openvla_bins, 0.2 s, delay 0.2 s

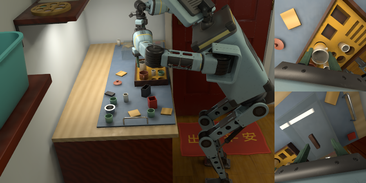R 35 -418 2192, 8 85 52, 34 -51 79, 72. L 35 -173 1918, 7 85 52, 95 -22 23, 48. Base. Camera 931, -7 -85 -52

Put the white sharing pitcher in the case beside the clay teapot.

128 128 128 128 128 128 166 128 132 131 128 128 128 89 128 128 128
